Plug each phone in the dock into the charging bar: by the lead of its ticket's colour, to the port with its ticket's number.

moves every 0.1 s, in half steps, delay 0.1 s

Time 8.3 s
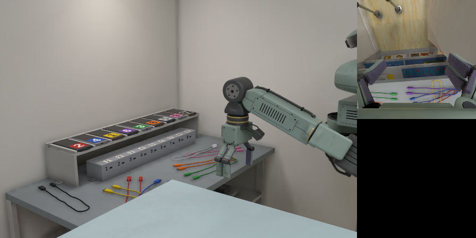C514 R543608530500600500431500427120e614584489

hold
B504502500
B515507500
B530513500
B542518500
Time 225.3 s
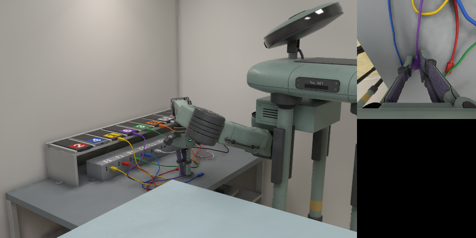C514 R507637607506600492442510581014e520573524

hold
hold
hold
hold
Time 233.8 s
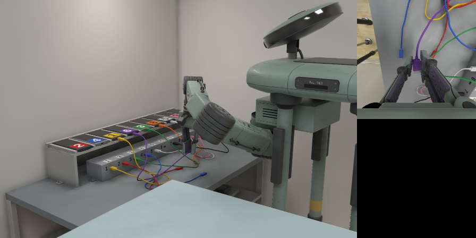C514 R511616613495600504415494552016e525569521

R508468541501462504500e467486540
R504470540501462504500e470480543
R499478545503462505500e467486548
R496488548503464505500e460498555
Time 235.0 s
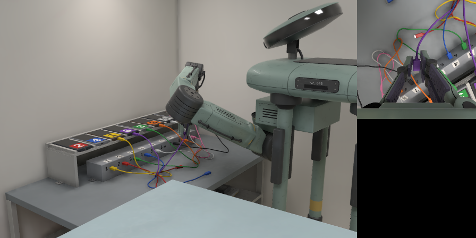C514 R505607643483598495407482469016e505562556

R474498544499462506500e484500558
R477502540499466504500e495488550
R485500523499480504500
hold
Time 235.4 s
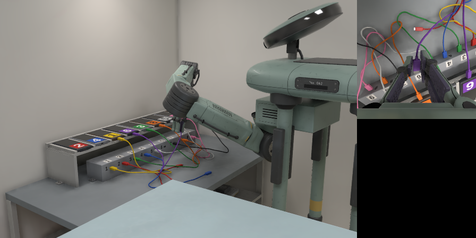C514 R499607652482598488419478446016e502560570

hold
hold
hold
hold
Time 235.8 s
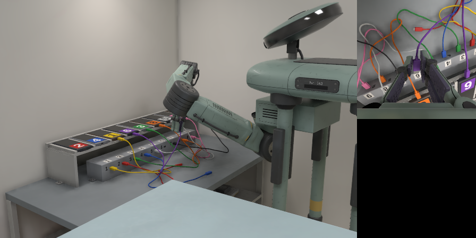C514 R499606652481598489419478446016e502560570

hold
hold
hold
hold
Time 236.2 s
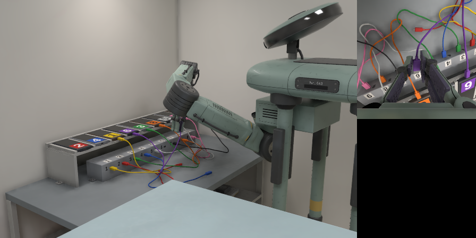C514 R499606652481598489419478446016e502560570

hold
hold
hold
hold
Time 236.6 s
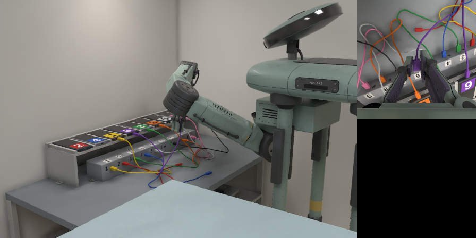C514 R499606652481598489419478446016e502560570

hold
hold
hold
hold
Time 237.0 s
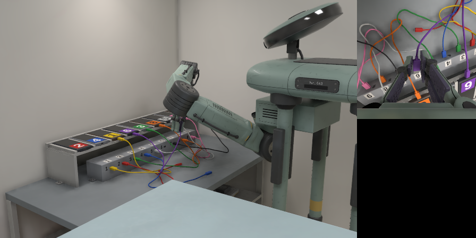C514 R499606652481598489419478446016e502560570

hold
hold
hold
R497520505500484502500
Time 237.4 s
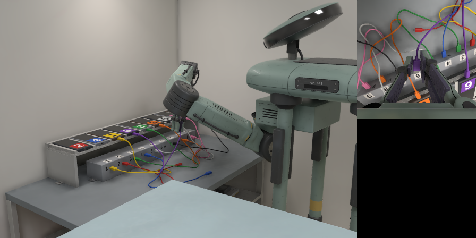C514 R499606652481598489419478446016e502560570

R494542509497468503500e487516524
R496552507497462503500e478534526
R499554504497464503500
R496564507498474502500
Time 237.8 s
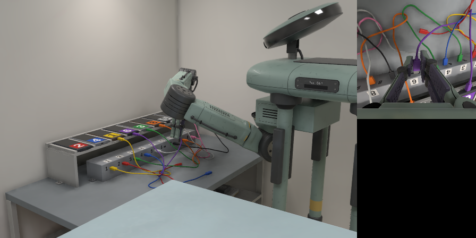C514 R499617653483597482436475427016e499565575

R490570516500484502500
R479556532
R473528541
R482508529
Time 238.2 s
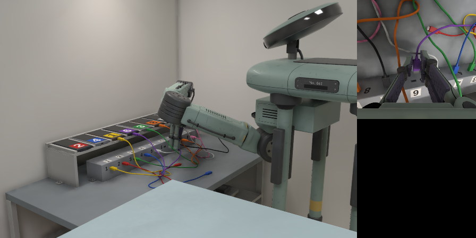C514 R495628659484597480442474423016e497570580

hold
hold
R500500500
hold
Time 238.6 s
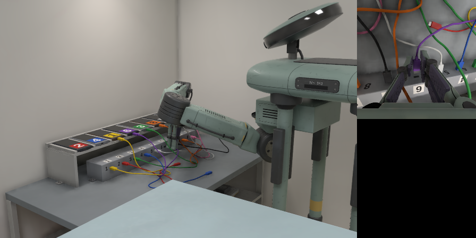C514 R494629661483597480442474423016e496571583

hold
hold
hold
hold
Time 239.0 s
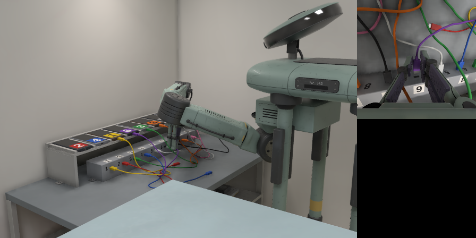C514 R494629661483597480442474423016e496571583

hold
R493500505500498500500e501494504
R486500509e502494509
R486500509500498500500
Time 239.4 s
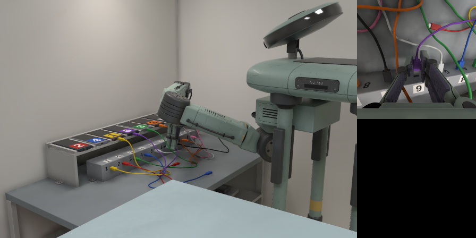C514 R492629662484597480442474423016e496570584

R490502508
R490500510
R487500512
R485500513
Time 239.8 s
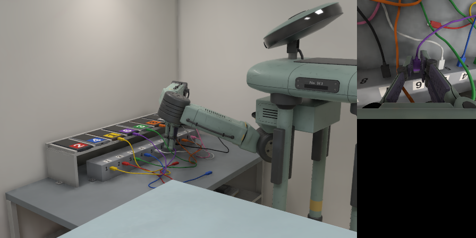C514 R491629663484597479442474422016e496571586

R483500513
R485500513
R485500511
R495500505
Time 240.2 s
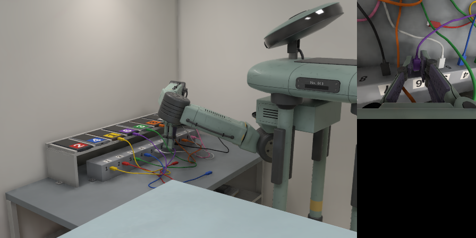C514 R490629664486597479442474422016e496571587

R500500500
R502500498
hold
hold
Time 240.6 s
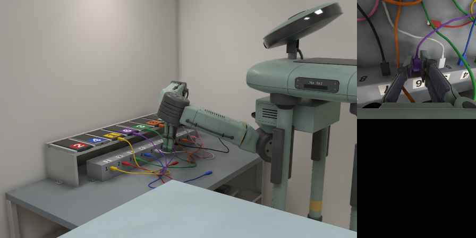C514 R490629664484597480443475422016e496571586

R497500503
R492500507
R488500510
R485500511
R485500511
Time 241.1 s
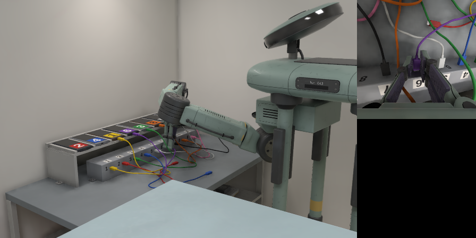C514 R490629664485597479442474422016e496572587

hold
R495500505
R500500500
R502500498
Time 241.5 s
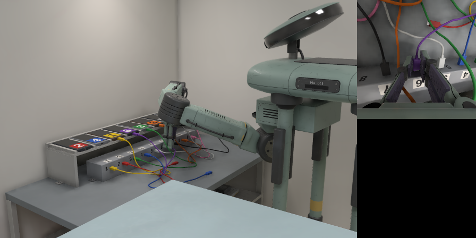C514 R490629664485597479443474422016e496572586

hold
hold
R502500498500500500510
hold
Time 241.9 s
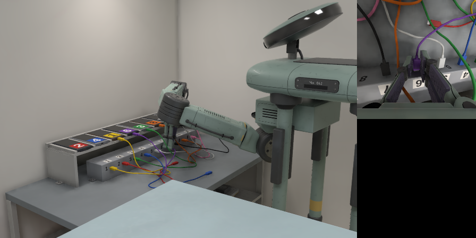C514 R490629664484597480443475422016e496572586

R500498498504500499500e502496492
R498498500512500492500e499504477
R498500500517500487500
R498500498517500485490
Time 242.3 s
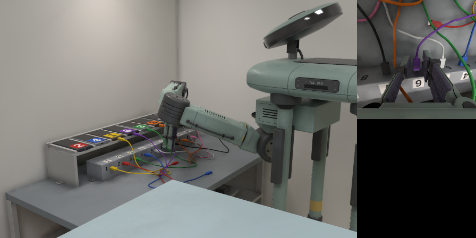C514 R490629664486598484442479421026e496572583

R500500498517500485500
R498500498517500487500
R498500498514500491500
R500498500507500495500
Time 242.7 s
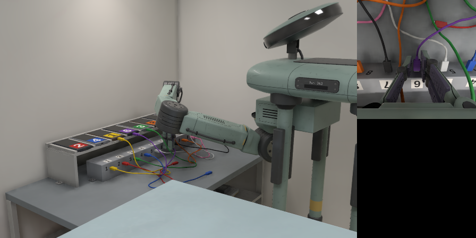C514 R490629663497600499440498420016e494578573

hold
R500500500
R500500500500500500483
hold
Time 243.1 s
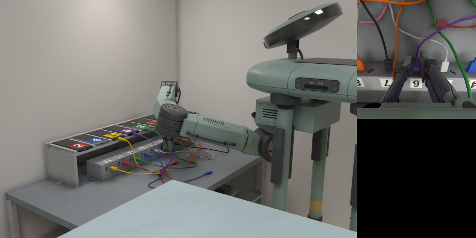C514 R490628663499600501440500420016e494579573

hold
hold
hold
hold
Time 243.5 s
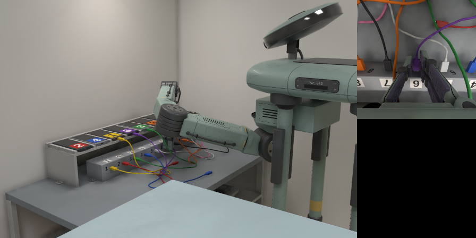C514 R490628663499600501441500420015e494579573

hold
hold
R497500503
R492500507
R488500510
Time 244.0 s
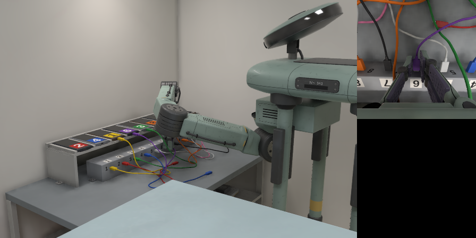C514 R490628663499600500440500420015e494579573

R485500511
R487502512
R490502508
R495502503
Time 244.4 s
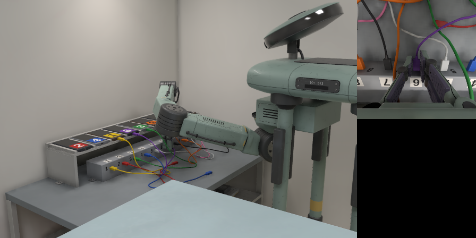C514 R489628663500600500440499420015e494579574

R502502498e502494490
hold
R502500498
hold
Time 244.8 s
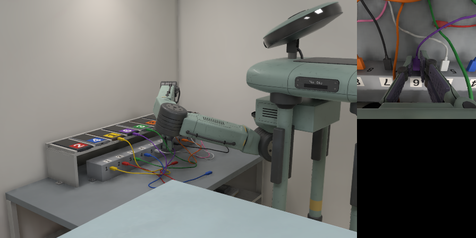C514 R489628663498600501440500420015e494578573

hold
R502500498500500500510
hold
hold
hold
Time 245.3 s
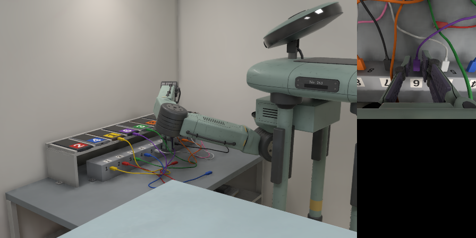C514 R490628663498600501440500420025e494578573

hold
hold
R509472494500500500495
R517440487
R515412489e517454497
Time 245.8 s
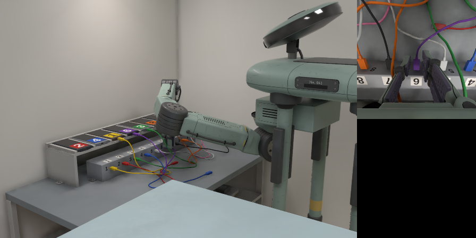C514 R491622662498600501440500420022e495576572

R504402489498502500500e518452502
R498408469498512498500e516468485
R492430441498524498500e515484458
R487470415500530500500
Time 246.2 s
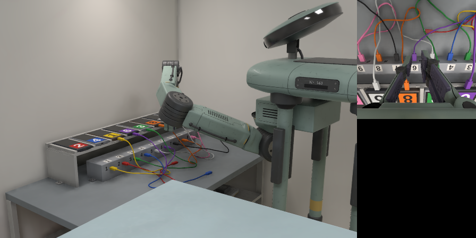C514 R491603655499600501433500426020e499568568

R484504401500532500500
R484522392498534500500e523522403
R482526392498534500500e535512401
R485526397498534500500e543510405
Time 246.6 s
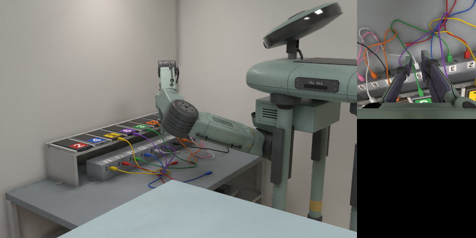C514 R488606632499600501417500445020e504573547

R485530397498534498500e548512410
R486540401498532498500e552510417
R488550412498532500500e548516430
R492556443498524500500e528526453
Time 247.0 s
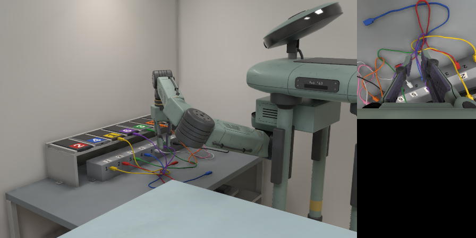C514 R485614611500600501406500467020e515576528

R495556476498516500500e507530479
R497536495
R500512500
hold
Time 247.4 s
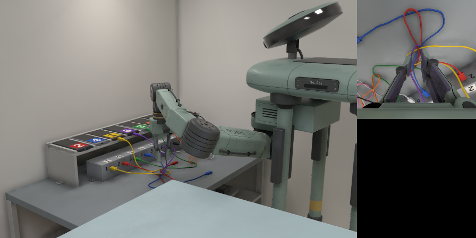C514 R484622608500600500403500474020e516581525

hold
R509504486500486500496
R521510470500474500500
R526514463500468500500
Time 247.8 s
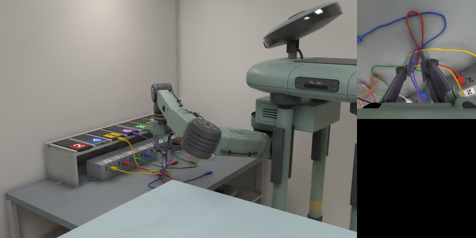C514 R487623604500600500406500465016e518581522

R524516462500466500500e540496466
R521520468500466500500
R518526471500468500500
R510536484500470500500
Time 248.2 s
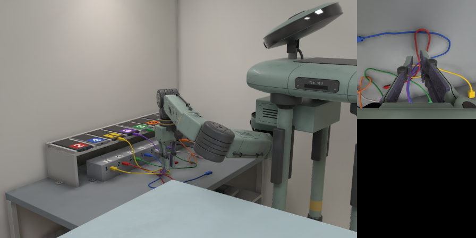C514 R491627598500600500417500445016e525581516

R501544496500474498500
R498542502500484498500
R500534502
R500520500e500502500
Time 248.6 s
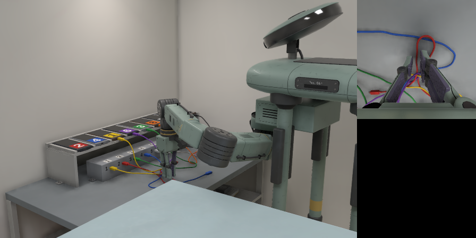C514 R491636597500600501426501432016e527584514

hold
hold
R500498500500500500484
hold
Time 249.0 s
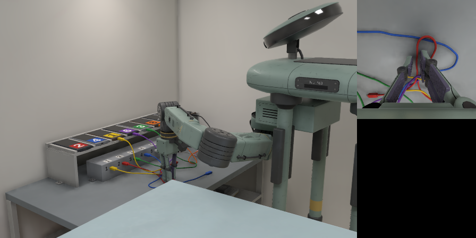C514 R491637597500600501426501432016e527584514

R500500500
hold
hold
hold
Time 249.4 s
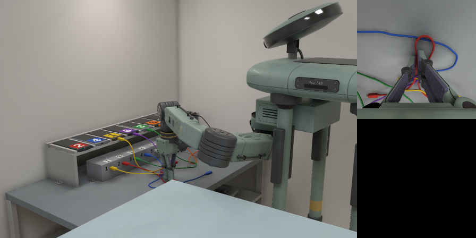C514 R491637597500600501426501432003e527584514

hold
hold
R508498493500514500500
R513496486500530500500
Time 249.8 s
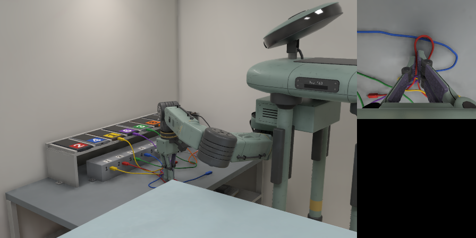C514 R492637596500600500423500436003e527585513

R516496485500534500500
R516498485500536500500
R516498485498536500500
R516498485498534500500e515506487
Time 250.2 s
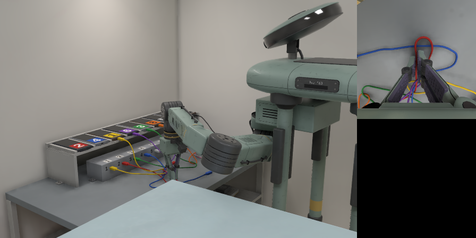C514 R495637593500600501410500455003e529588511

R516500483500534500500
R516500485500534500500
R516500485500534500500
R516500485500534500500e523496487
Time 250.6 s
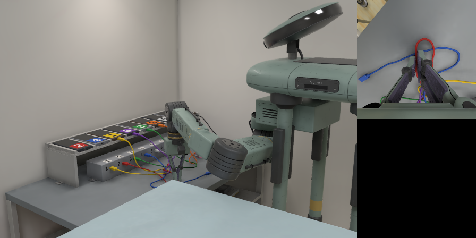C514 R498636590500600500402500480003e533591508

R516500483498534500500e530476486
R516500483498536500500e525488487
R516502485500536498500e521506486
R516502485500534498500e519514486
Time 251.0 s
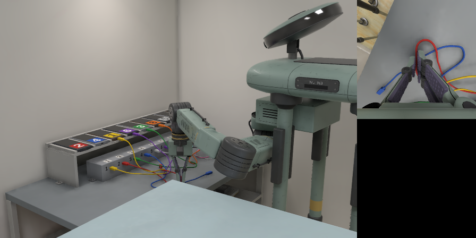C514 R502637586500600500400500507003e538589505

R517500485500534500500e525498487
R517500485500534500500e529488488
R516500483500534500500e527496489
R514500484500534500500e521508490
